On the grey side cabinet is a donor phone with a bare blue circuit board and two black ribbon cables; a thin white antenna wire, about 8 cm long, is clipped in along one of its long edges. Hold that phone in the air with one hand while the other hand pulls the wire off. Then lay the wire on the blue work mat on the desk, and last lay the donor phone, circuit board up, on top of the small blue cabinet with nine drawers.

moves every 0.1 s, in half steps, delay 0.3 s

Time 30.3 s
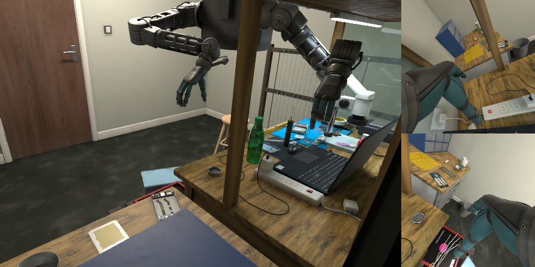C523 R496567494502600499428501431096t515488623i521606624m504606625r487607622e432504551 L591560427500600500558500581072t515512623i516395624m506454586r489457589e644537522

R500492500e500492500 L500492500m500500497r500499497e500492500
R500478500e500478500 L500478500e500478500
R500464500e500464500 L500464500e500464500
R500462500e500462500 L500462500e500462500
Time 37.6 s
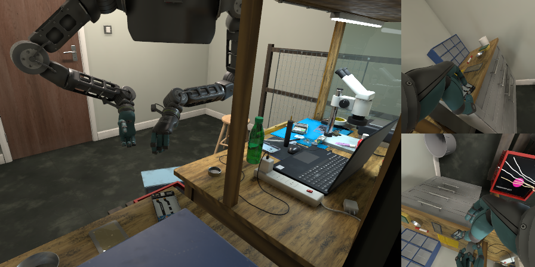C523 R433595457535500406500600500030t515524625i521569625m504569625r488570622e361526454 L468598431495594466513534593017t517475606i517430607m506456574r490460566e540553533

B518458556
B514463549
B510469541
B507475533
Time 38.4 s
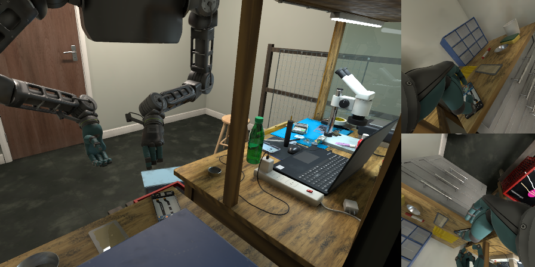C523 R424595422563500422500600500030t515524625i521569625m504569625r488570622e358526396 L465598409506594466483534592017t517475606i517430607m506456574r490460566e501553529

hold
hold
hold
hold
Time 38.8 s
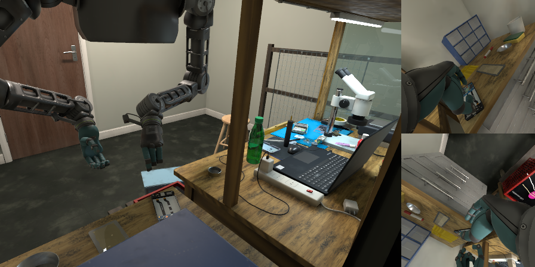C523 R424595420565500424500600500030t515524625i521569625m504569625r488570622e358526392 L465598408507594467480534592017t517475606i517430607m506456574r490460566e497553529

hold
R514512508e501514513 L509514499509496504500
R527526516e503528527 L518530496520492506500
R538538523e504540540 L526540493527490509500
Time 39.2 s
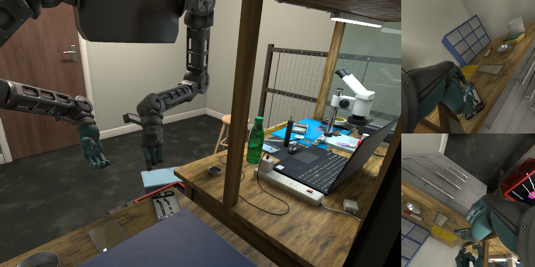C523 R424595420565500424500600500030t515524625i521569625m504569625r488570622e358526392 L466598408507594467480534592017t517475606i517430607m506456574r490460566e498553529

R543542523e514542541 L526544493530490510500
R544544524 L525542494529490508500e511506458
R546544525 L523538495526490507500e524506456
R547544522 L520536494520492506500e520504464
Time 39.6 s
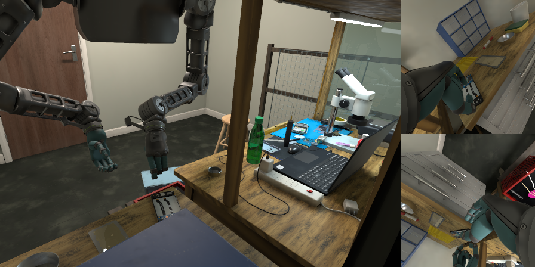C523 R430601423565499424500600500031t515524625i521569625m504569625r488570622e359531397 L469604408504598481474520594017t517475606i517430607m506456574r490460566e497554525

R543542520 L515538498515494505500
R538536512501502502500 L504536500
R535532504 L500532500
R532526494 L502524499500500500500
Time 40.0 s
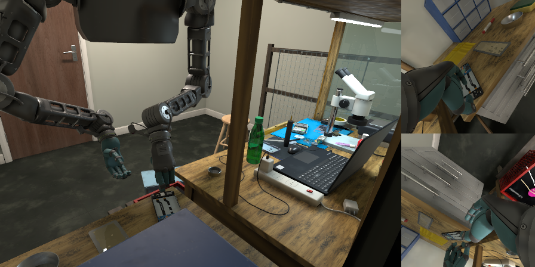C523 R439610427565499424501600499031t515524625i521569625m504569625r488570622e366540403 L474612407501600498467502594017t517475606i517430607m506456574r490460566e500555516

R526520488 L502518499
R512510490 L499510498
R505502497
hold
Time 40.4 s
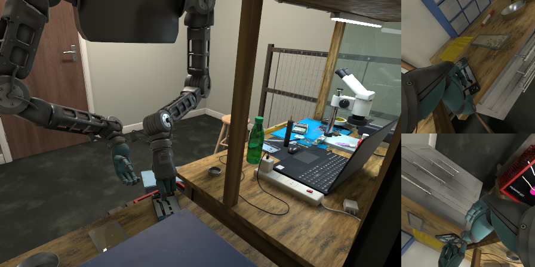C523 R446616428564500424500600499031t515524625i521569625m504569625r488570622e373544407 L474618407500600500466500594017t517475606i517430607m506456574r490460566e499555515

hold
Lt501495500i500505500
hold
Li500505500
Li501505500
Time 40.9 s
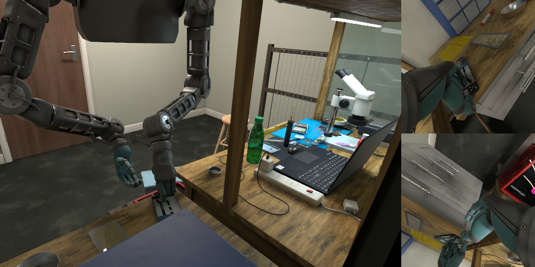C523 R447617427565500424500600500031t515524625i521569625m504569625r488570622e374544407 L474619407500600500466500594017t517475606i517430607m506456574r490460566e499555514

Lt500499500i501505500
Lt500498500i501505500
Lt500500499i500502499
Lt500495497i500505497m500500497r500500498
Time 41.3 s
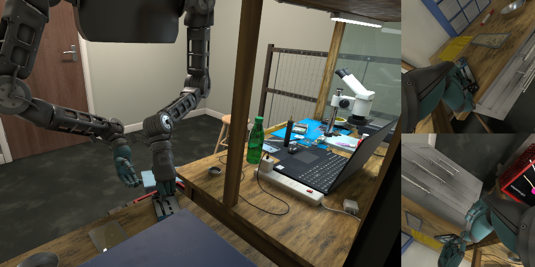C523 R447617427565500424500600500031t515524625i521569625m504569625r488570622e374544407 L474619407500600500466500594009t518471606i518436608m506456574r490460566e499555514

Lt500491495i501508495r500500497
Lt501490496i502509495m500500497
Lt501489495i502512494m500500497r500500497
Lm500500497r500500497
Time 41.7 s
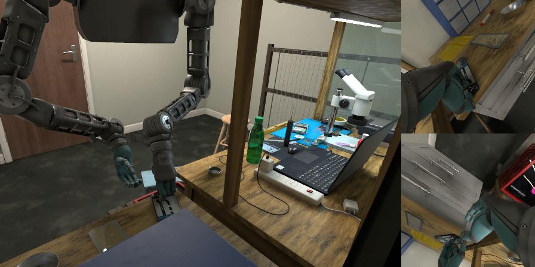C523 R447617427565500424500600500031t515524625i521569625m504569625r488570622e374544407 L474619407500600500466500594009t518471606i518438608m506456573r490460565e499555514

Lm500500497
Lm500500497r500500497
hold
L501500502500502500500m500500497r500499497
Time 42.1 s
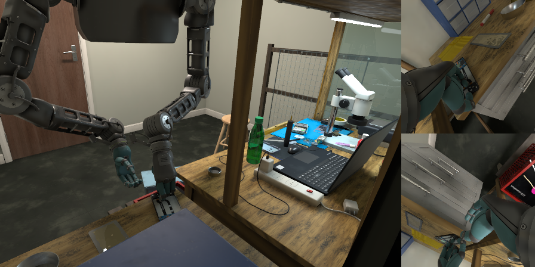C523 R447617427565500424500600500031t515524625i521569625m504569625r488570622e374544407 L474619407500600500466500594008t518470607i518437608m506456569r490460561e499555514

L505500504500518500500
L509498506500536500500m500500497r500499498
L514498508500548500500
L516498507500552500500
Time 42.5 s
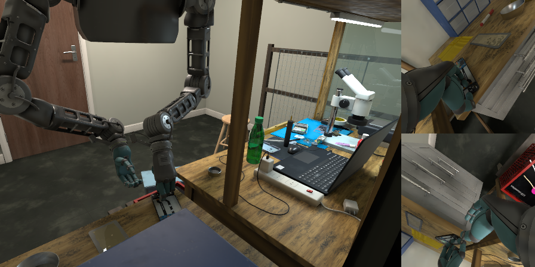C523 R447617427565500424500600500031t515524625i521569625m504569625r488570622e374544407 L474619407500600500468500595008t518470607i518437608m506456565r490459558e499555514

L514498503500554500500m500499499r500499499
L513498501500554500500t499490495i502511495e593474472
L512498497501554502500t499489495i502512494r500499499
L516498495501554502500t500489495
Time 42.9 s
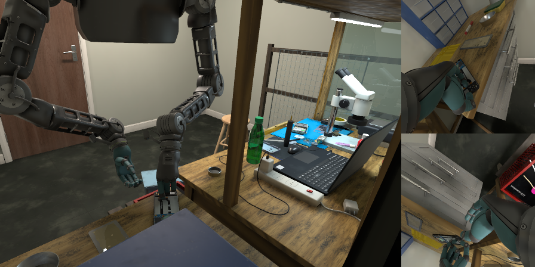C523 R447617427565500424500600500031t515524625i521569625m504569625r488570622e374544407 L477619409500600500501500600008t519470607i518438608m506456563r490458557e513554515

L514498491501552502500
L511500491500550500500
L508500490500542500500
L506498491501532502500t500491495i502510495
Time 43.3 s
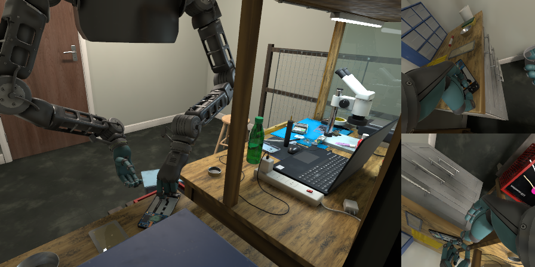C523 R447617427565500424500600500031t515524625i521569625m504569625r488570622e374544407 L479619408500600500539500592009t518470607i518438608m506455563r490457555e531548507

L504498495501518502500t500492496i502509495
Lt499495497i501506497
hold
hold
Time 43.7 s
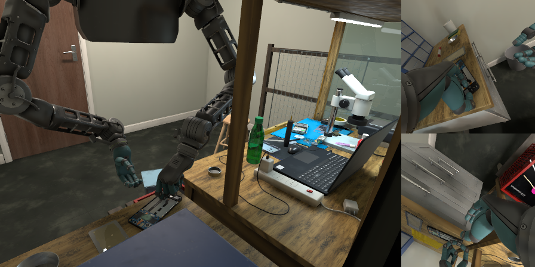C523 R447617427565500424500600500031t515524625i521569625m504569625r488570622e374544407 L481619406500600500563500578008t518470607i518438608m506455563r490457555e541541498

Lt500497498i501505498
Lt500499499i500502499
Lt500501500i500499500
Lt500504500i500497500
Lt499506501i499494500
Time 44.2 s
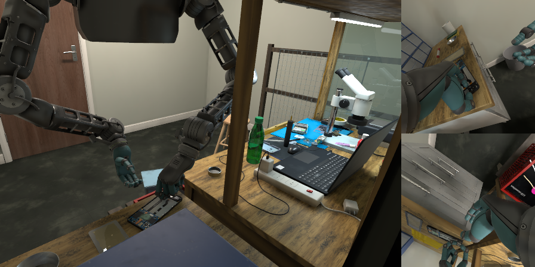C523 R447617427565500424500600500031t515524625i521569625m504569625r488570622e374544407 L481619407500600500563500577009t518470607i518438608m506455563r490457555e542541497

Lt499505500m500501505r500502505
Lt499501499m500502507r500503506
Lt500499499i500499499m500501509r500503507
Lm500500506r500500506
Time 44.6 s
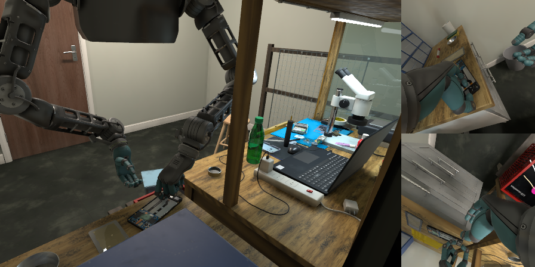C523 R447617427565500424500600500031t515524625i521569625m504569625r488570622e374544407 L481619406500600500563500577014t518474607i517435609m506455563r490457555e542541497

Lm500499504
hold
L500492500m500500502r500500501
L500482500500498500500m500500501
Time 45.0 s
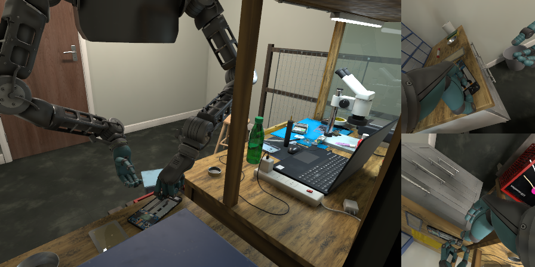C523 R447617427565500424500600500031t515524625i521569625m504569625r488570622e374544407 L481619407500600500563500577015t517475607i517432608m506457572r490460563e542541497

L497474499500484500500
L496472500500466500500
L489480497502454499500
L486492492501448497500
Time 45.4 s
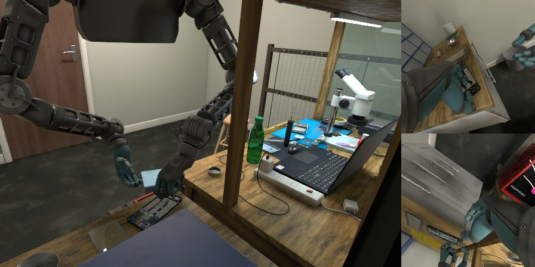C523 R447617427565500424500600500031t515524625i521569625m504569625r488570622e374544407 L481617406500600500563500578015t517474607i517432608m506457574r490460566e542540497

L484498489501446497500
L482500490499446498500
L483500492501446497500
L483502492501446497500
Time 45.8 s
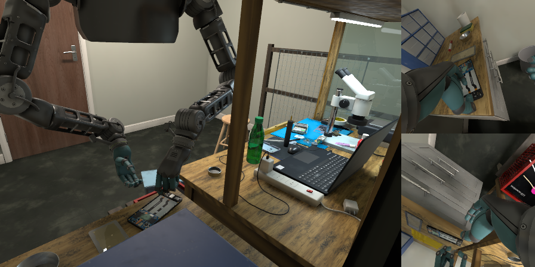C523 R447617427565500424500600500031t515524625i521569625m504569625r488570622e374544407 L479613406501600501538499593015t517474607i517432608m506456574r490460566e534546503

L480502491501446497500
L479502489501446497500e419518494
L480502491501446497500e422512488
L482500490501446497500
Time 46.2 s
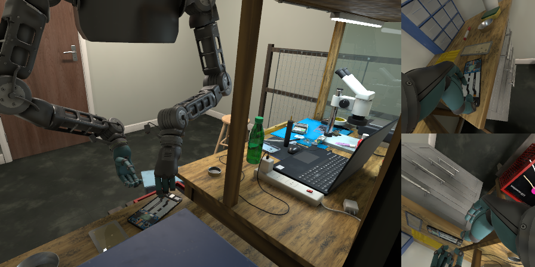C523 R447617427565500424500600500031t515524625i521569625m504569625r488570622e374544407 L476613404501600502500498600015t517474607i517432608m506456574r490460566e518553508

L482500490501446497500
L482500490501446497500
L482500490501448497500e453496459
L483502492501452497500e480494449
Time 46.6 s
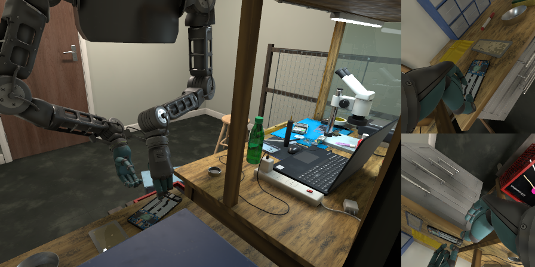C523 R447617427565500424500600500031t515524625i521569625m504569625r488570622e374544407 L472613402501600503462498592015t517474607i517432608m506456574r490460566e501555506

L487504491501458497500e491492449
L490508495499466498500e494492457
L493518497500476500500e501492464
L499526498500482500500e506494468
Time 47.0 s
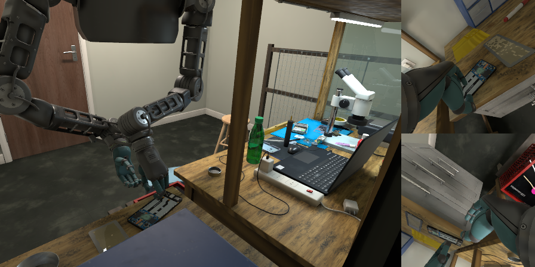C523 R447617427565500424500600500031t515524625i521569625m504569625r488570622e374544407 L468613400502600504431498572015t517474607i517432608m506456574r490460566e490555499

L501526497500486500500e506494472
L498522501500490500500e504496481
L498514501
hold
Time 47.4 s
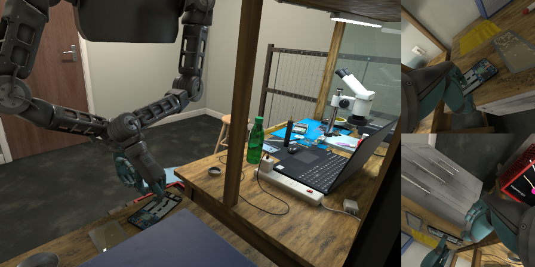C523 R447617427565500424500600500031t515524625i521569625m504569625r488570622e374544407 L467617399501600504418499557015t517474607i517432608m506456574r490460566e490553491

hold
hold
Lt500495500i500505500
hold
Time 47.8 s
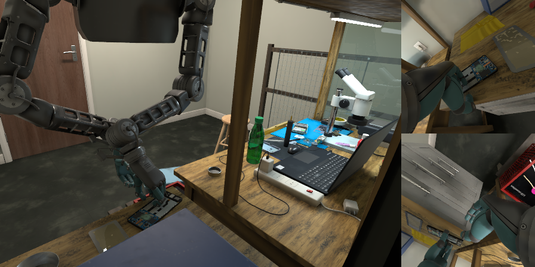C523 R447617427565500424500600500031t515524625i521569625m504569625r488570622e374544407 L467620399501600504415499553015t517474607i517432608m506456574r490460566e490552488

Li500505500
Li500505500
Lt500499500i500505500
Lt500498500i500505500
Lt500497500i500505500
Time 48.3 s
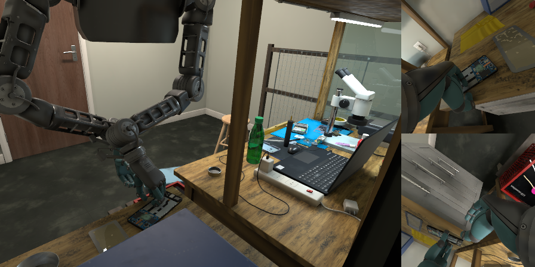C523 R447617427565500424500600500031t515524625i521569625m504569625r488570622e374544407 L467620399501600504415499553008t517470607i518437608m506456574r490460566e490553488

Lt500496500i500505500
Li501505500
Lt500497500i500500499
L500500500t500497500i500498500
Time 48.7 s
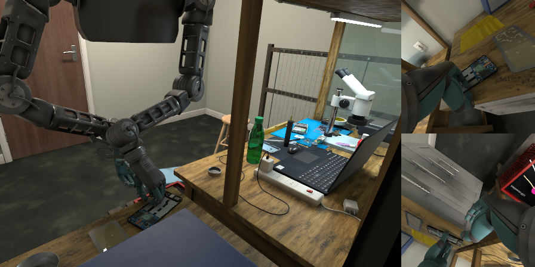C523 R447617427565500424500600500031t515524625i521569625m504569625r488570622e374544407 L467620399501600504415499553003t517467607i518442608m506456574r490460566e490553488

Lt500497500
Lt500497499i500499500
Lt500496500
Lt500496500
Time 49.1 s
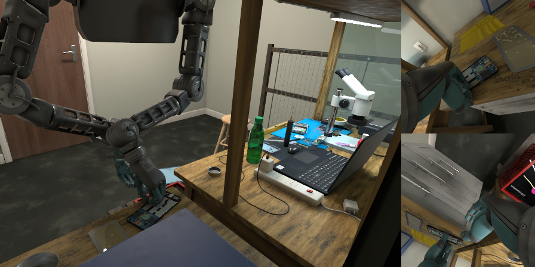C523 R447617427565500424500600500031t515524625i521569625m504569625r488570622e374544407 L467620399501600504415499553000t517463607i519443608m506456574r490460566e490553488

Lt500496500
Lt500499498i500502499
Lt501499497i501504498m500500498r500500499
Lt501498498i501505498r500500498
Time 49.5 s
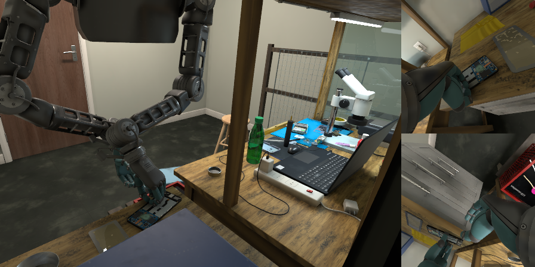C523 R447617427565500424500600500031t515524625i521569625m504569625r488570622e374544407 L467620399501600504415499553000t517459607i519443608m506456574r490460566e490553488

Lm500500497r500500497
Lt500495498
L502500503500508500500i500505498m500500498e520502502
L506500510500526500500t501494497i501505497m500500498r500499499e552504507
L512500516502540499500i501506497r500499498e570506522
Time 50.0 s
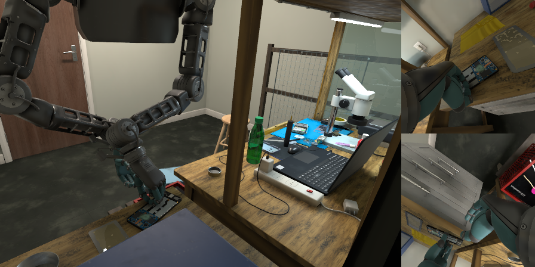C523 R447617427565500424500600500031t515524625i521569625m504569625r488570622e374544407 L467620399501600504415499553000t518459606i519445607m506456572r490460563e490553488

L514500519502550499500t501493496i501507496m500500498e571504531
L513500520500552500500t501492496i501508496e572502535
L513500518500554500500
L515500516501554502500t501490494i502509495m500500499r500500499
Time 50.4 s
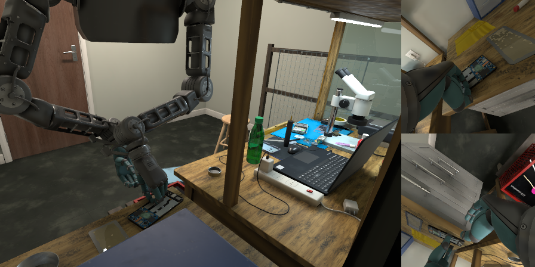C523 R447617427565500424500600500031t515524625i521569625m504569625r488570622e374544407 L469620401503600504428499569000t518459606i519445608m507456569r490459561e499553490

L514500515501554502500e563490529
L515500512500552500500t501489493i502510494m500500499
L514500510500552500500
L514500508500554500500t501488492i502511493m500500499r500500499
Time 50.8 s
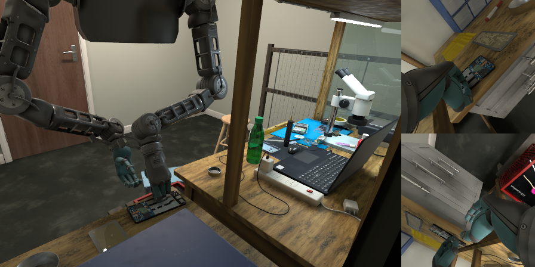C523 R447617427565500424500600500031t515524625i521569625m504569625r488570622e374544407 L471620405504600503459499591000t518459606i519445608m507456568r490459560e513553496

L516500507500554500500
L515500505501554502500t502486491i503512492m500500499r500499499
L514500503501552502500
L513500501500552500500i503513491m500499499r500499499e562460471
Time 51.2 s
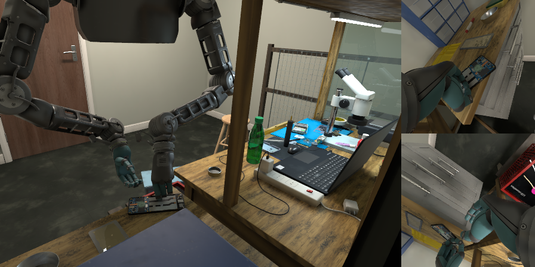C523 R447617427565500424500600500031t515524625i521569625m504569625r488570622e374544407 L474620407505600501496499600000t518459606i519445608m507456567r490459559e526549499

L508500502500554500500t501485490i503514491m500499499
L509500499501552502500
L506500499501550502500t501484489i503515490m500500499r500500499
L505500497501544502500
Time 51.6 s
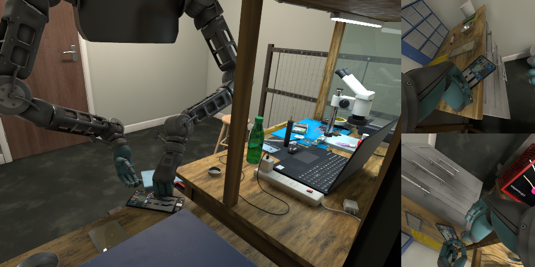C523 R447617427565500424500600500031t515524625i521569625m504569625r488570622e374544407 L477620408505600499534499594000t518459606i519445608m507456566r490458558e539543496

L505500497500538500500t502483488i503516489m500500499
L503498498500526500500
Lt502482487i503517488m500500499r500500499
L498500501
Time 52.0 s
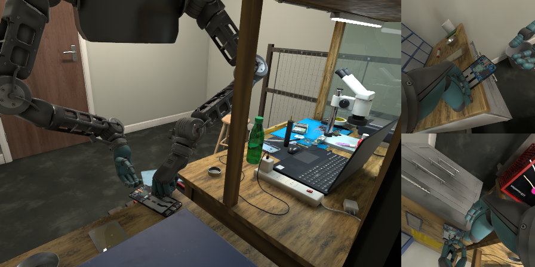C523 R447617427565500424500600500031t515524625i521569625m504569625r488570622e374544407 L478620407504600498563499578000t518459606i519445608m507455565r490457557e548533487

hold
hold
R511504472500490500500
R524508445500482500500
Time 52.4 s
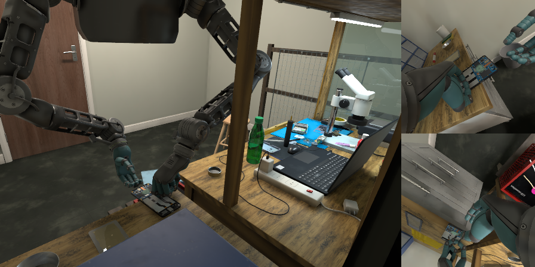C523 R447617427565500424500600500031t515524625i521569625m504569625r488570622e374544407 L479620407504600497569499572000t518459607i519445608m507455564r490458557e550529483

R534508429500480500500
R539508438502484499500e512474459
R538506452e520482471
R538502462500496500500
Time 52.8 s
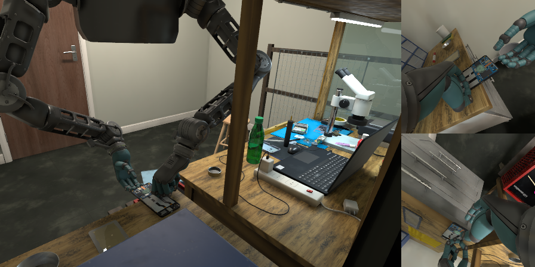C523 R451618420570500429500600500031t515524625i521569625m504569625r488570622e374542403 L478620407504600497569499572000t518459606i519445608m507455564r490458556e550530483

R531500474
R523500481
R514500489
hold
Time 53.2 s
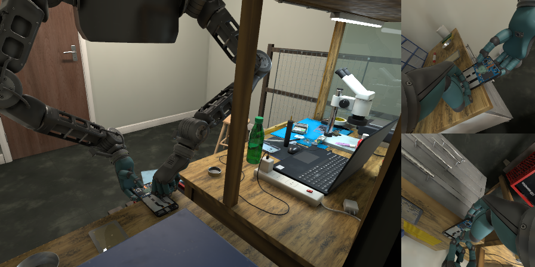C523 R458619410574500433500600500031t515524625i521569625m504569625r488570622e377538397 L479620407504600497569499572000t518459606i519445608m507455564r490458556e550529483

hold
hold
Rt500506500i500496500m500495500r500495500 Lt501490494i501509494
Lt500501500i500501500
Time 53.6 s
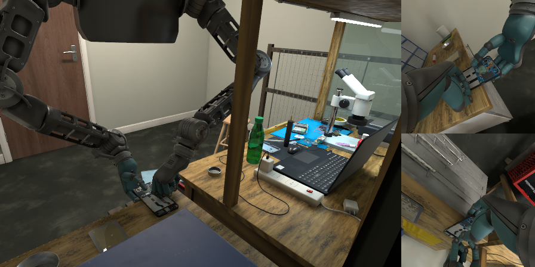C523 R461619408574500433500600500031t515524625i521569625m504569625r488570622e378537396 L478620407504600498569499572000t518459606i519445608m507455564r490458556e550529482

Rt500506500i500496500m500495500r500495500 Lt500502500i500498500
Rt500505500i500496500m500495500r500495500 Lt500504500i500496500
Rt500504500i500496500m500495500r500495500 Lt500508500i499493500m500501503r500501502
Rt500505500i500496500m500495500r500495500 Lt500506500m500501506r500501505
Rt500505500i500496500m500495500r500495500 Lm500500506r500502506
